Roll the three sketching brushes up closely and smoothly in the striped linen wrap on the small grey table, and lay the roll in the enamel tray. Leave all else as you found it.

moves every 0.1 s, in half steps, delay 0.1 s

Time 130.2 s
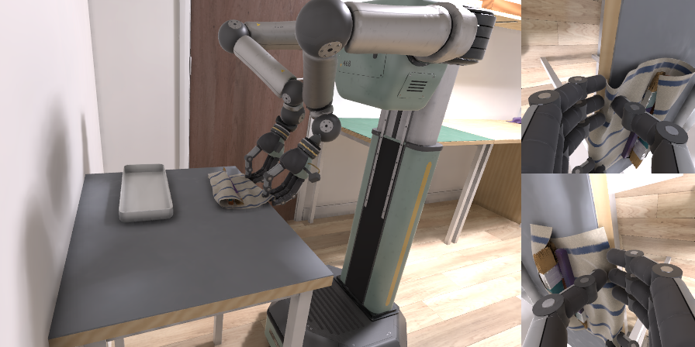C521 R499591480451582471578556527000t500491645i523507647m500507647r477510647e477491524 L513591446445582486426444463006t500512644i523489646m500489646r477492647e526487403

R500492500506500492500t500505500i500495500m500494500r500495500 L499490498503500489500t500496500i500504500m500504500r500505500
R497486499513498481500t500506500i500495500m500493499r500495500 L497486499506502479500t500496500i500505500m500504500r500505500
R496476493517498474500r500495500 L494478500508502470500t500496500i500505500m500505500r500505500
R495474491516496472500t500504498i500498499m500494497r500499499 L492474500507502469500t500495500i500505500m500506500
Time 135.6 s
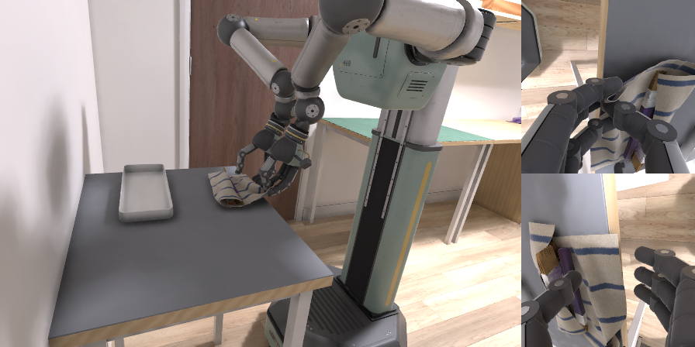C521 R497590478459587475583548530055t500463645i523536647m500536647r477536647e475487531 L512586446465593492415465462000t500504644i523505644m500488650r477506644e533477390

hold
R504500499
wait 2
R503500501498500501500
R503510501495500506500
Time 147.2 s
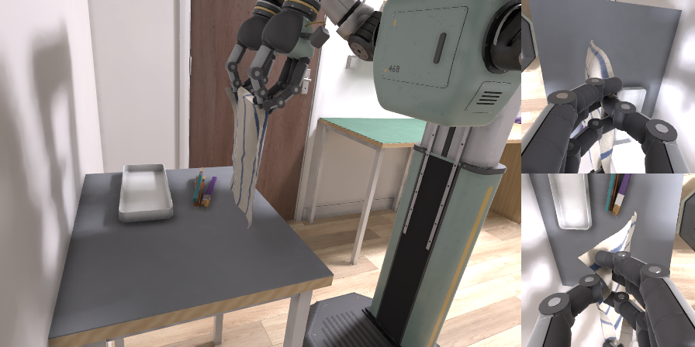C521 R490520421473596489589529536000t500494645i523496644m500509649r477494644e510432501 L504520388473596489411471464000t500504644i523505644m500488650r477506644e573431345

B500530500
B500517500
R497500511
hold
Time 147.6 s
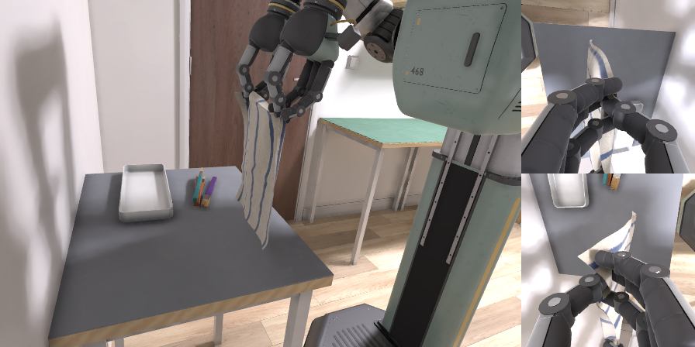C521 R496520408473596489589529536000t500494645i523496644m500509649r477494644e515432488 L510520375472596490411471464000t500504644i523505644m500488650r477506644e578431332

hold
hold
hold
hold
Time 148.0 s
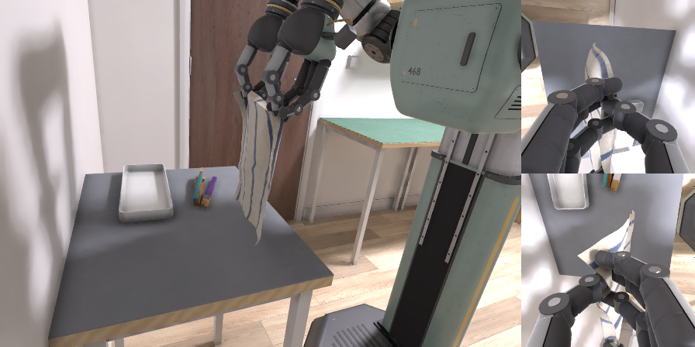C521 R495520410473596488589529536000t500494645i523496644m500509649r477494644e515432489 L509520377473596489411470464000t500504644i523505644m500488650r477506644e578431332

hold
hold
hold
hold
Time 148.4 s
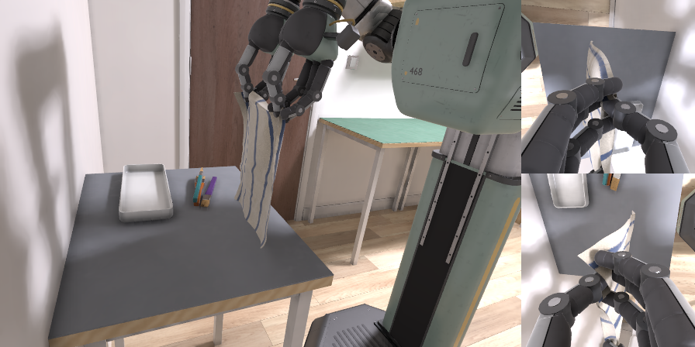C521 R495520409473596489589529536000t500494645i523496644m500509649r477494644e515432488 L509520376473596489411470464000t500504644i523505644m500488650r477506644e578431332

hold
R489498491 L489498491
R474498483 L474498483
R459500475501500502500 L459500475
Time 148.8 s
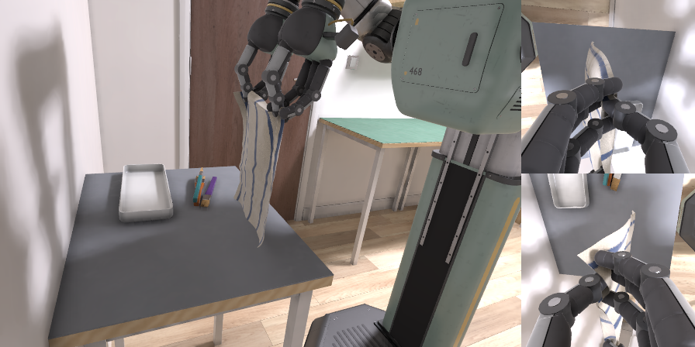C521 R494520408473596489589530536000t500494645i523496644m500509649r477494644e515432488 L508520375473596489411470464000t500504644i523505644m500488650r477506644e578431332

R447500470499500503500 L449500470499500503500
R439498465 L441498464
R436498461 L436496461
R433498460499500503500 L433496460499498503500
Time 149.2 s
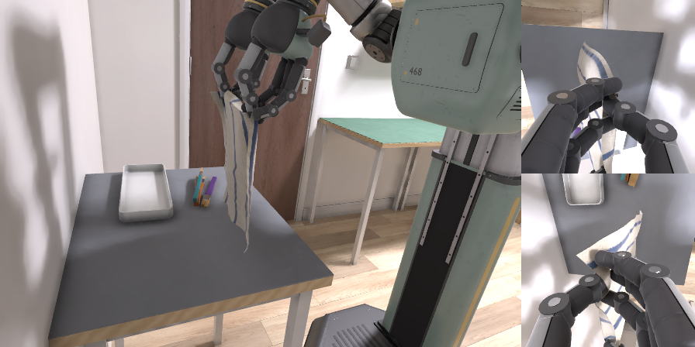C521 R483520402472595488588530536000t500494645i523496644m500509649r477494644e514434482 L497520369472595489412470464000t500504644i523505644m500488650r477506644e575433333

R429498461e501512448 L431498459e472514523
R430500463 L431500461e469516528
R430500463499498504500 L432500462499500503500e465522530
R431504465 L432504464e462526533
